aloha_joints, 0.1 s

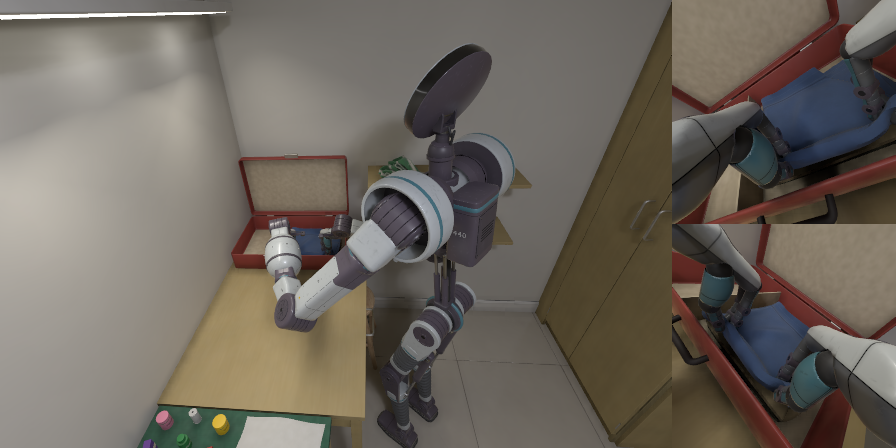R joints 20 13 -41 111 -13 -90 66, 567 8 66, 8 12 -99, 92 -39 2, 3, tips 22 39 154, 30 63 155, 5 63 154. L joints 35 29 -35 93 43 -65 -11, 693 128 68, 1 4 -100, -75 66 2, 3, tips 20 -40 153, 32 -63 155, 6 -64 155. Torso joints 568. Base. Camera -393 777 1056, 62 -55 -56, -69 -72 -6
[0.619, 0.505, -0.609, 1.617, 0.757, -1.139, -0.185, 0.03, 0.020, -0.040, 0.153, 0.032, -0.063, 0.155, 0.006, -0.064, 0.155, 0.351, 0.220, -0.717, 1.938, -0.229, -1.563, 1.153, 0.03, 0.022, 0.039, 0.154, 0.030, 0.063, 0.155, 0.005, 0.063, 0.154, 0.568, 0.000, 0.000, 0.000]

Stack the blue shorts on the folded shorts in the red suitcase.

[0.621, 0.504, -0.609, 1.613, 0.757, -1.137, -0.188, 0.09, 0.022, -0.037, 0.152, 0.031, -0.078, 0.155, 0.006, -0.081, 0.154, 0.352, 0.220, -0.717, 1.934, -0.228, -1.557, 1.155, 0.08, 0.021, 0.037, 0.153, 0.030, 0.077, 0.155, 0.006, 0.082, 0.155, 0.568, 0.000, 0.000, 0.000]
